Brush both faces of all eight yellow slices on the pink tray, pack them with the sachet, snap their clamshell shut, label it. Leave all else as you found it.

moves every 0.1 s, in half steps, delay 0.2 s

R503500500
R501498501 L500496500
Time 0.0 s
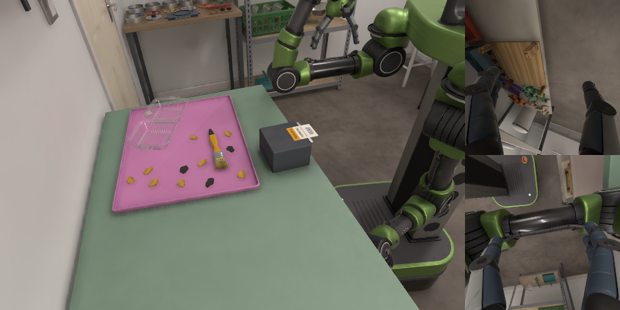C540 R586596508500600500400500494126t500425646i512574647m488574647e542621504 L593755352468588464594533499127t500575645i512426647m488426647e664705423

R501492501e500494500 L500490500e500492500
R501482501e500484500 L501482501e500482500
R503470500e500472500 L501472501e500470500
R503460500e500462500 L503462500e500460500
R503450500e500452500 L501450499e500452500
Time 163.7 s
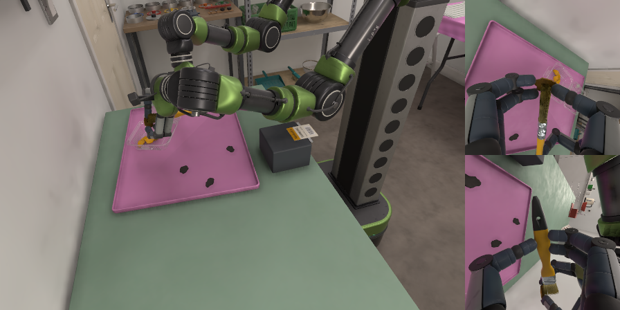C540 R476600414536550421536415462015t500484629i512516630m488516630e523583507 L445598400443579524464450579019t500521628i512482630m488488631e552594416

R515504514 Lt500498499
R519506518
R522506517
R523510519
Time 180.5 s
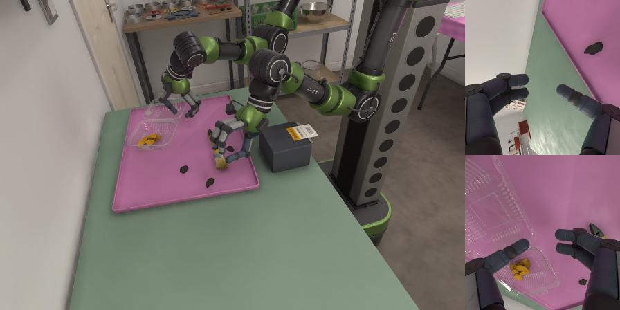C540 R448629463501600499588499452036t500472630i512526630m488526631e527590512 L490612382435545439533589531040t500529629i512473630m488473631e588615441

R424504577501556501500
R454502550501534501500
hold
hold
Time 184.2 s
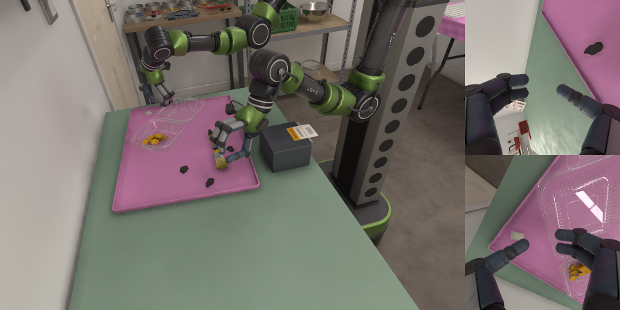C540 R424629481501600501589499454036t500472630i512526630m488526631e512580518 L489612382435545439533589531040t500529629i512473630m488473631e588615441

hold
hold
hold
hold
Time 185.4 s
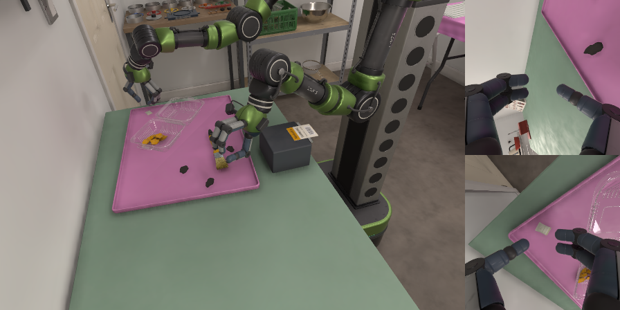C540 R415630484500600500595500468036t500472630i512526630m488526631e509578520 L490612382435545439533589531040t500529629i512473630m488473631e588615441

R500578497501494499500t500502499i500499500m500499500
R501558499t500503498i500498499m500497499
R503532500t500499501i500501501m500500501
hold
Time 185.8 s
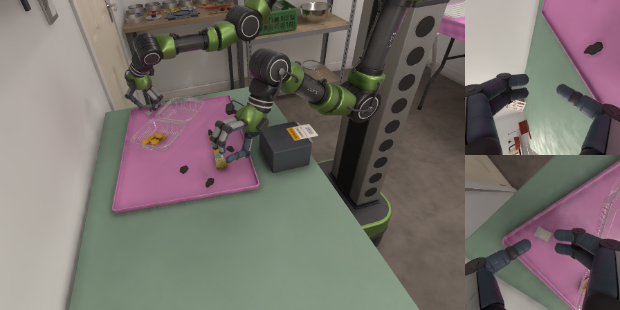C540 R415639484501600501595499470032t500475629i512524630m488525630e508577519 L490612382435545439533589531040t500529629i512473630m488473631e588615441

hold
Rt500497502
Rt500497502
hold
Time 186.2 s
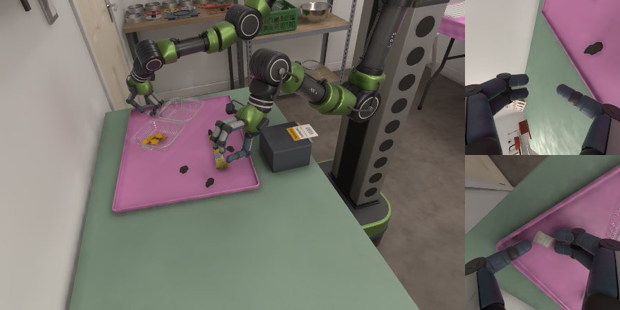C540 R415641484500600500596500470031t500476628i512524630m488524630e508576519 L490612382435545439533589531040t500529629i512473630m488473631e588615441

Rt500502502i500496500m500496500
Rt500503501i500495500m500495500
hold
Rt500504501i500495500m500495500
Ri500495500m500495500
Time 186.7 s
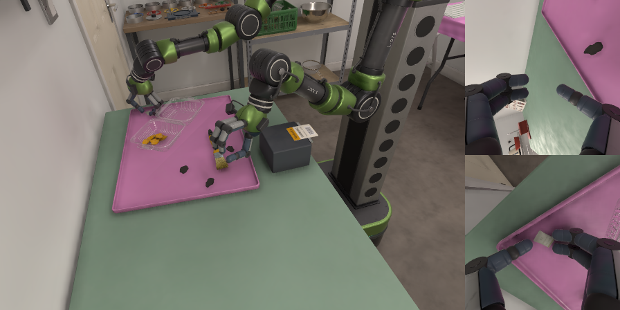C540 R415641484500600500595501470025t500478628i512520630m488520630e508576519 L490612382435545439533589531040t500529629i512473630m488473631e587615441

Rt500503501i500495500m500495500
Rt500503501i500495500m500495500
Rt500499501i500500501m500495500
Rt500500501i500499499m500500499
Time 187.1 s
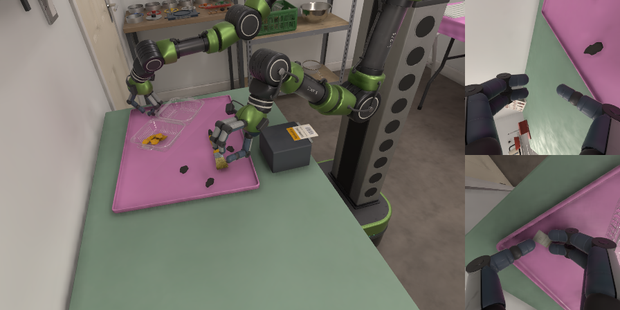C540 R415641484500600500596501470016t500482628i512516631m488515631e508576519 L490612382435545439533589531040t500529629i512473630m488473631e588615441

Rt500502500i500498499m500499499
Rt500504498i500497498m500498498
hold
Rt500504499i500496499m500497499
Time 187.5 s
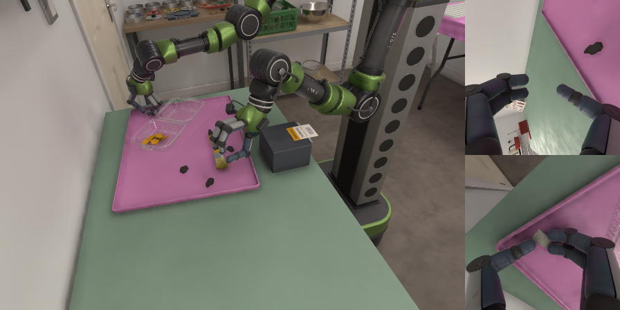C540 R415641484500600500596500470015t500482628i512515630m488514630e508576519 L490612382435545439533589531040t500529629i512473630m488473631e588615441

Ri500496499
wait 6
R506504503
R506496503
R506482503
R508450494500496500500
R512422481500490500500
R527422444500472500500
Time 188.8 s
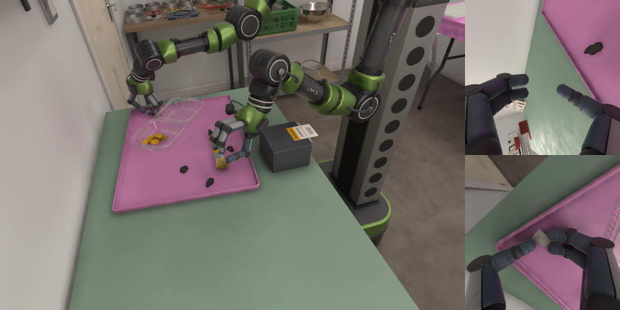C540 R415639484500600501596500471015t500482629i512515631m488514630e508577519 L489612382435545439534589531040t500529629i512473630m488473631e588615441

R544440408500456500500
R557460379500442500500
R562472364500436500500
R563478360499432499500
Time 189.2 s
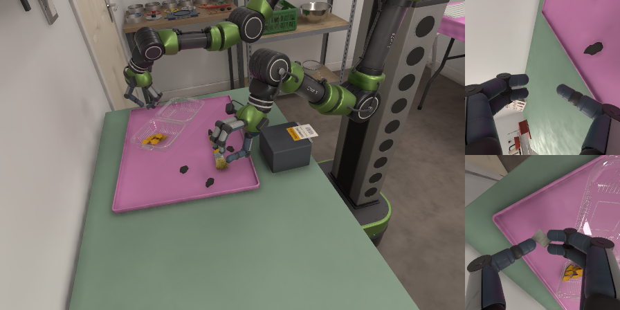C540 R421629472500600501599500490015t500482629i512515631m488514630e512578515 L490612382435545439533589531040t500529629i512473630m488473631e588615441

R565482361499432499500
R560492373499438499500
R553500392497446500500
R535502426497464500500
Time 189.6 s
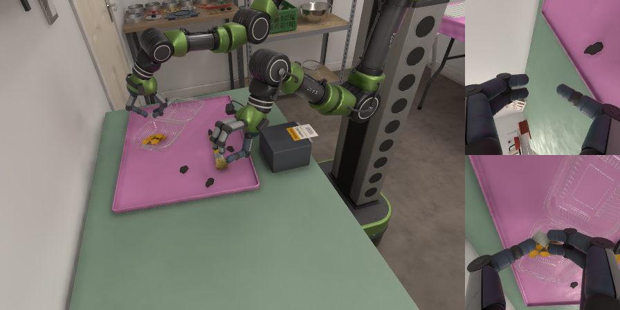C540 R430626450500600501596499526015t500482629i512515631m488514630e515576507 L490612382435545439533589531040t500529629i512473630m488473631e588615441

R520502461
hold
hold
hold
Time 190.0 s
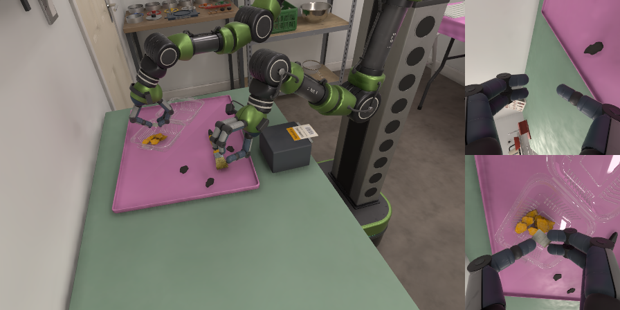C540 R435627440500600500591500541015t500482629i512515631m488514630e516574504 L490612381435545439533589531040t500529629i512473630m488473631e588615441

R503498503
R503502503
R503518503
R503536503
R503548503
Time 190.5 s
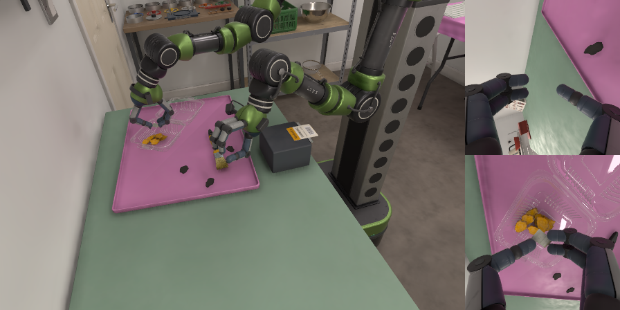C540 R435627440500600500591500541015t500482629i512515631m488514630e516574504 L490612381435545439533589531040t500529629i512473630m488473631e588615441

R503550503
R503542503
R503532503
R503518503500498503500t500505498i500496498m500497499
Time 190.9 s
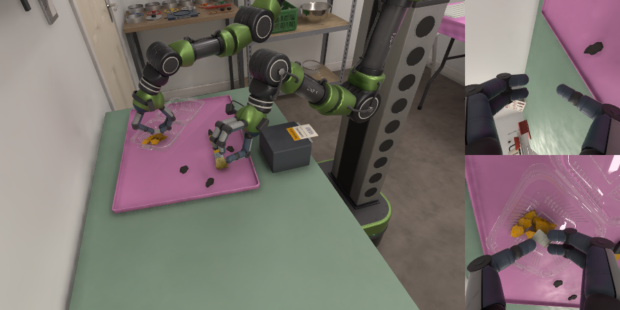C540 R435634440501600500591499541015t500482629i512515631m488514630e516574504 L490612382435545439533589531040t500529629i512473630m488473631e588615441

hold
hold
R503502503500500500500i500496499m500497499
Rt500503499m500497499
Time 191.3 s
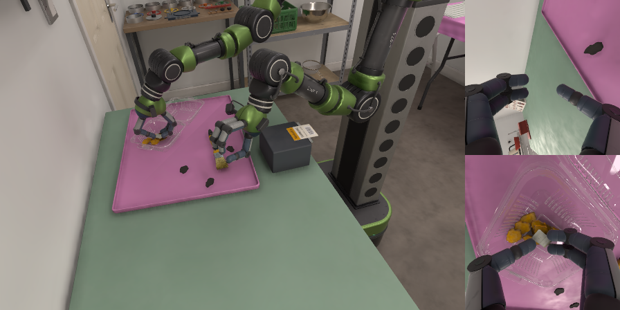C540 R435637440500600500591500542010t500485627i512512629m488512630e517575504 L490612382435545439533589531040t500529629i512473630m488473631e588615441

hold
R502500504
hold
Rt500501500i500499500m500499500
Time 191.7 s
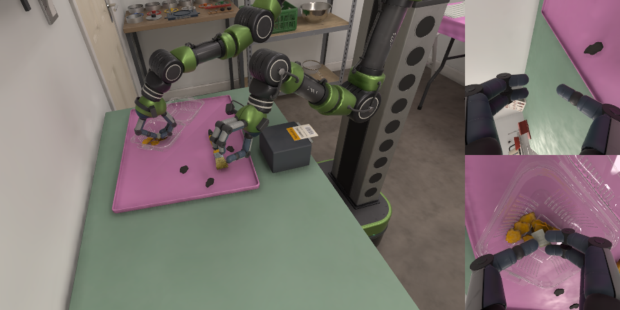C540 R435637440500600500591500542008t500486628i512512629m488510629e517574504 L490612382435545439533589531040t500529629i512473630m488473631e588615441

R503502503t500499500i500501500m500501500
R503504503t500498500i500502500m500503500
R503506503t500496500i500504500m500504500
Rt500495500i500505500m500505500
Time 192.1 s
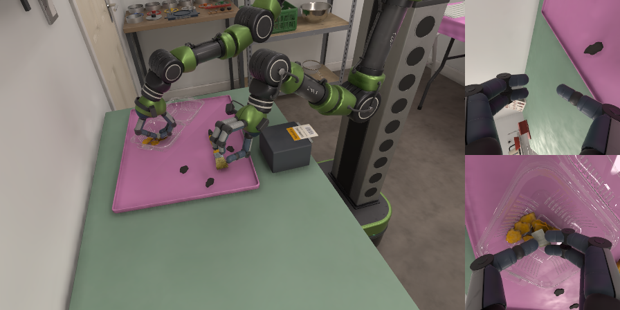C540 R435637440500600500591500542008t500485628i512512629m488510629e517574504 L490612382435545439533589531040t500529629i512473630m488473631e588615441

R502504504t500488501i500514502m500513501
R502504504t500485501i500517502m500514501
Rt500491501i500513502m500512501
R501486501t500497501i500505501
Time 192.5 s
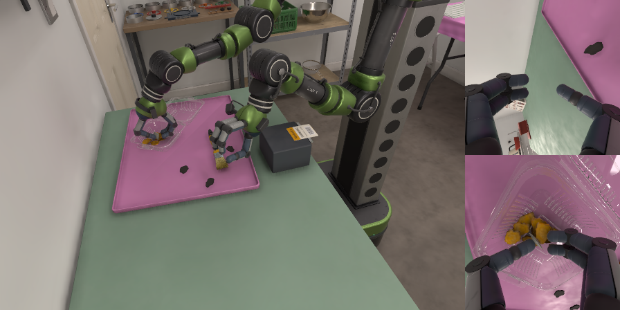C540 R435638440500600500591500542025t500477628i512520629m488519630e517574504 L490612381435545439533589531040t500529629i512473630m488473631e588615441

R503470503
R506450511493512499500
R511436526487526496500
R518440546479544494500
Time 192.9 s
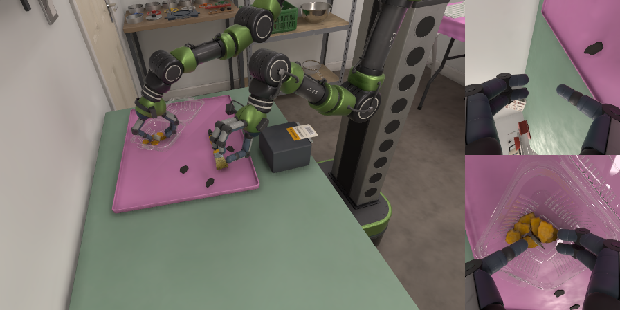C540 R435636440500600500591500541040t500471629i512528630m488527630e517575504 L490612381435545439533589531040t500529629i512473630m488473631e588615441

R524454563471560493500
R529472572466570490500
R532482575463576490500
R532486575461578489500
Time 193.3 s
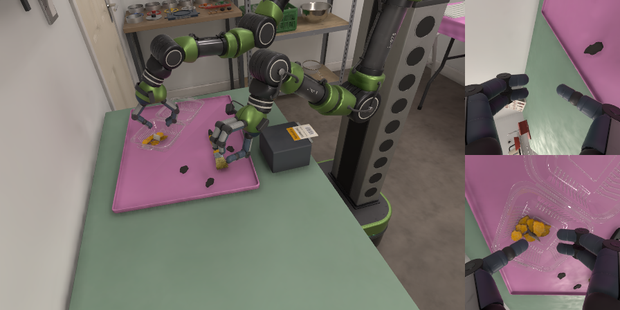C540 R437628446501599488598501518040t500471629i512528630m488528630e522586512 L490612382435545439533589531040t500529629i512473630m488473631e588615441

R532490575461580489500
R532490575461578489500
R532490575461578489500
R533490574461578489500
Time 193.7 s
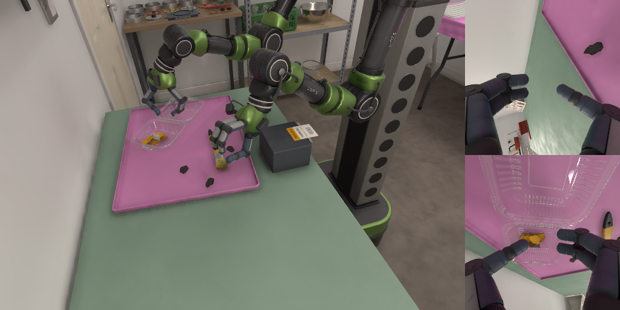C540 R442626457497594467597495476040t500471629i512528630m488528630e529597522 L490612382435545439533589531040t500529629i512473630m488473631e588615441

R533490574461578489500
R533490574463578490500
R533490574463578490500
R533492574463578490500
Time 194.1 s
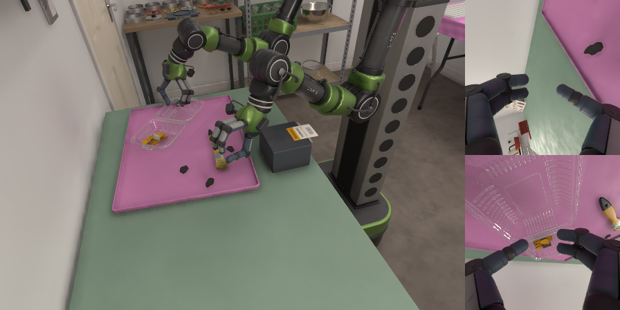C540 R447624468485586451578480441040t500471629i512528630m488528630e538605530 L490612382435545439533589531040t500529629i512473630m488473631e588615441

R534492572461578489500
R536492571461578489500
R533492571461578489500
R531500567463574490500
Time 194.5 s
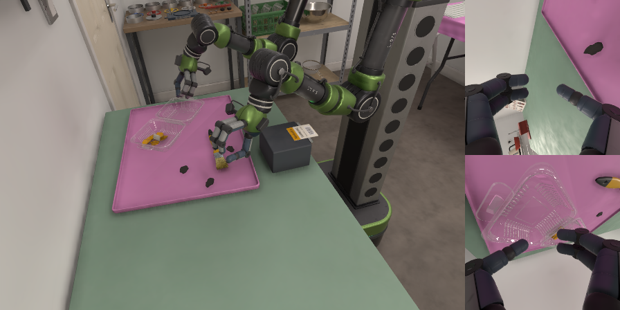C540 R451623480467576445546462420040t500471629i512528630m488528630e546610538 L490612382435545439533589531040t500529629i512473630m488473631e587615441

R529510560467568491500
R522514544476550494500
hold
hold
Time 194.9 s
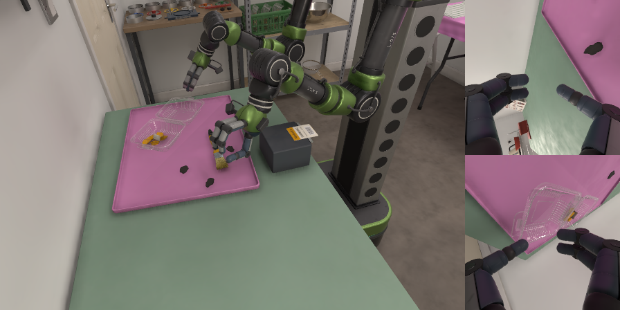C540 R456623490448568447510444418040t500471629i512528630m488528630e554614543 L490612382435545439533589531040t500529629i512473630m488473631e587615441

hold
hold
hold
R501516501 Lt500495500i500505500m500505500
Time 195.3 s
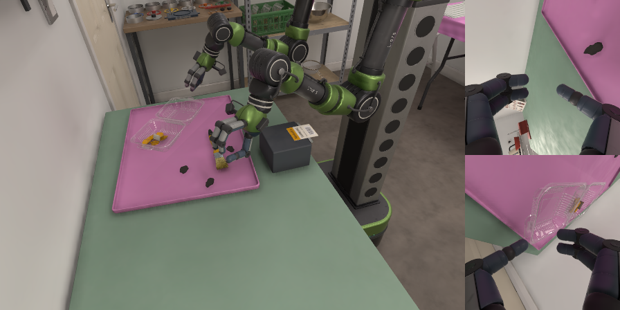C540 R456624492445566449503440420040t500471629i512528630m488528630e556614544 L490612382435545439533589531040t500529629i512473630m488473631e587615441

R500534500
R500548500 Lm500505500
R500548497 Lt500496500i500504500m500504500
R497534489 Lt500498500i500501500m500501500
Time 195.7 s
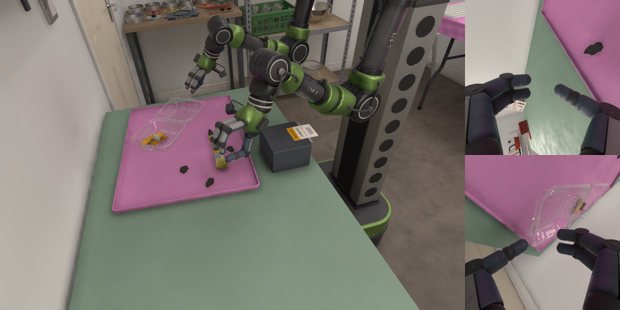C540 R456628492445566449503440420040t500471629i512528630m488528630e557614545 L490612382435545439533589531031t500524629i512477630m488477631e587615441

R493520478 Lt500497500i500502500m500502500
R489506468
R487500467
R492486476 Lt500498500i500501500m500502500
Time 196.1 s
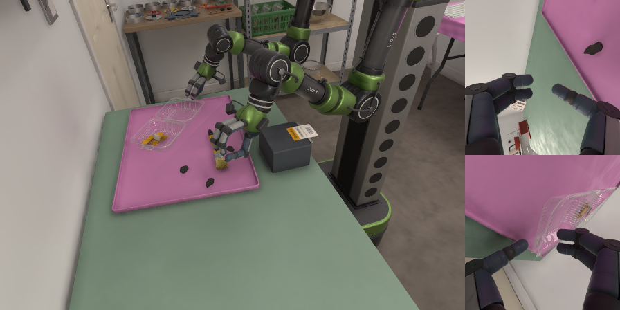C540 R455632489445566449503440420040t500471629i512528630m488528630e557614544 L490612382435545439533589531026t500521629i512479630m488479630e587615441

R498472487500500503500 Lt500500501m500501500
R503456497502500504500
R501446499502500507500 Lt500501500
R500436494502498507500
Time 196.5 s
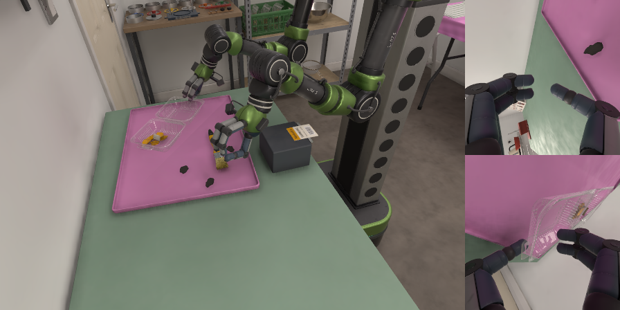C540 R454629486444566449503441420040t500471629i512528630m488528630e554613542 L490612382435545439533589531024t500521630i512480630m488480630e587615441

R498430490500498508500
R496424480500498508500
R493418475502500510500
R489414465503500511500
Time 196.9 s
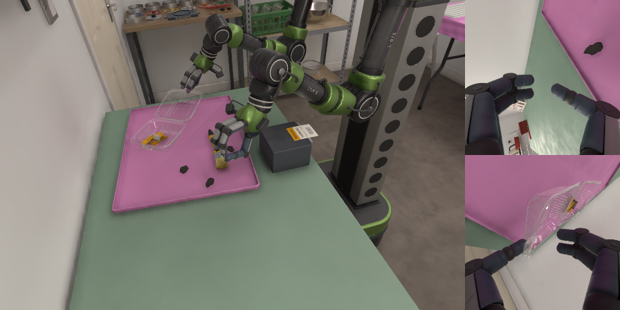C540 R454619484442564449506441419040t500471629i512528630m488528630e552612540 L490612382435545439533589531024t500521629i512480630m488480630e587615441

R487414455502498513500
R484418447502498513500
R480424439502498513500
R479432432502498513500
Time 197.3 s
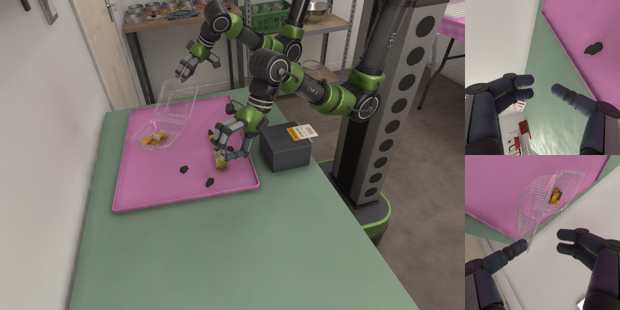C540 R451606478438561450510443418040t500471629i512528630m488528630e546609534 L490612382435545439533589531024t500521629i512480630m488480630e587615441

R476438426502498513500
R474448419502498513500
R471456416502498513500
R471466413500498511500
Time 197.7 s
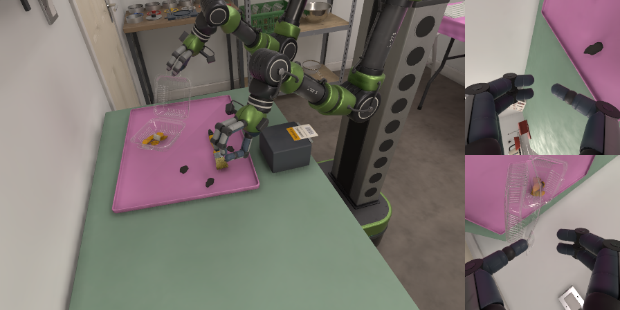C540 R447596466435557450515445418040t500471629i512528630m488528630e540604525 L490612382435545439533589531024t500521629i512480630m488480630e587615441

R469474409502498510500
R468486408
R468496408
R468506411499500501500
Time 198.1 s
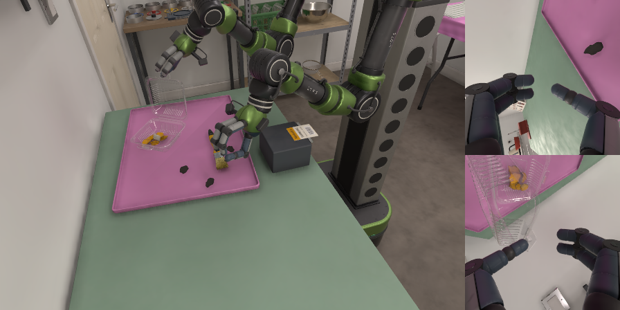C540 R442591452432554450519447417040t500471629i512528630m488528630e535598516 L490612382435545439533589531024t500521629i512480630m488480630e587615441

R469514415499500501500
R471522422
R474530427
R477534436
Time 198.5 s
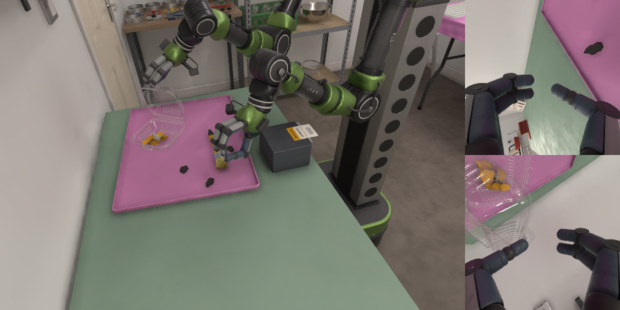C540 R437593437432554450519447417040t500471629i512528630m488528630e532591508 L490612381435545439533589531024t500521629i512480630m488480630e588615441

R482530448
R497500486
R511470524
R514460535
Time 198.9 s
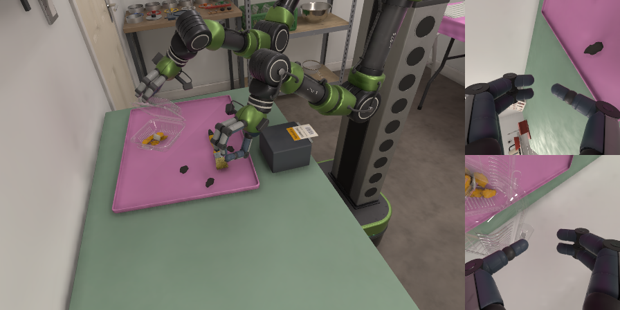C540 R434598428432554450519447417040t500471629i512528630m488528630e530586503 L490612381435545439533589531024t500521629i512480630m488480630e588615441

hold
hold
hold
hold
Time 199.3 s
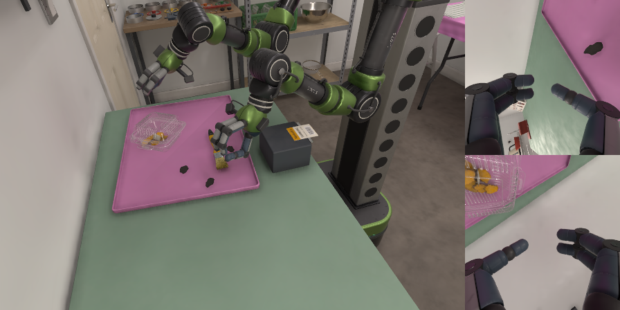C540 R435593433432554450519447417040t500471629i512528630m488528630e530588505 L490612382435545439533589531024t500521629i512480630m488480630e588615441

hold
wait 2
R502496504
hold
hold
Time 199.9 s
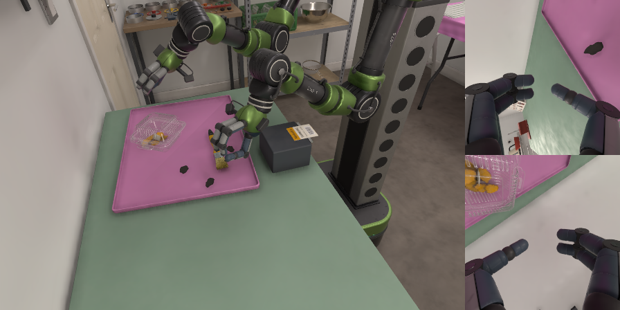C540 R435593433432554450519447417040t500471629i512528630m488528630e530588505 L490612381435545439533589531024t500521629i512480630m488480630e588615441

hold
L501500501
Re500492503 Le504490501
R502500504e502486504 Le507482504
Re505480507 Le512474505
Re506474508 Le516468506
Re506468508 Le517460508
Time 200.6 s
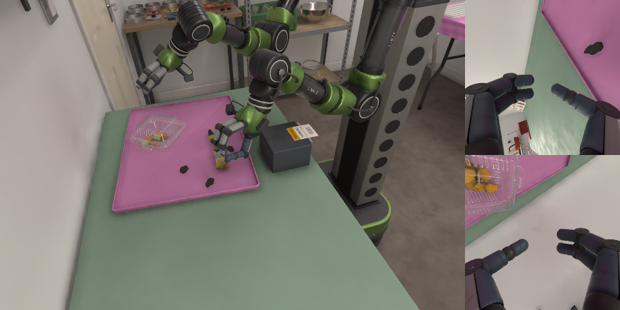C540 R435593433432554450519447417040t500471629i512528630m488528630e531586505 L490612381435545439533589531024t500521629i512480630m488480630e589613442

Re507462510 Le519454509
Re507460510 Le519450509
Re507458510 Le519448509
Re506456508 Le517450508
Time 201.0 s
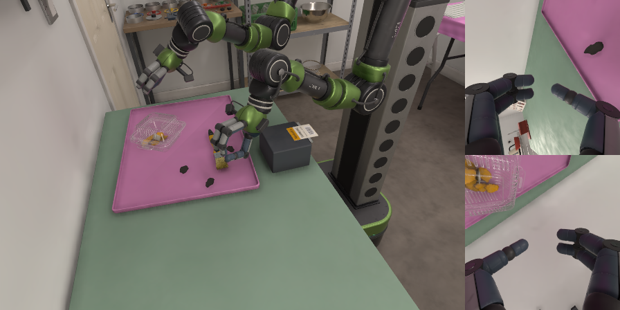C540 R435593433432554450519447417040t500471629i512528630m488528630e532581507 L490612381435545439533589531024t500521629i512480630m488480630e592607443

R501498501e506458508 Le516452506
Re506462505 Le512456505
Re504466504 Le510462504
R503496503 L500496503
